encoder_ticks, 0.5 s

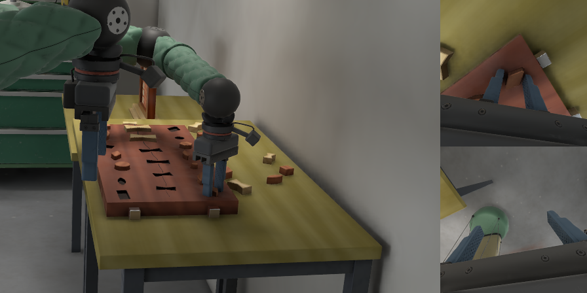R joints 96 88 -77 132 -77 104 -134, 495 -465 231, 0 0 -100, 0 -100 0, 110. L joints 83 35 -90 110 83 -88 38, 705 45 12, 0 0 -100, -61 -80 0, 34. Torso joints 626. Base. Camera 605 -1499 568, 7 96 -28, 100 -5 8
3145,3051,1167,3551,1170,3227,518,110,2990,2443,1026,3294,2987,1047,2477,34,626,0,0,2048

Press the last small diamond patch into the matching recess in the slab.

3146,3054,1168,3555,1170,3226,519,110,2994,2443,1032,3297,2995,1039,2478,34,628,0,0,2048
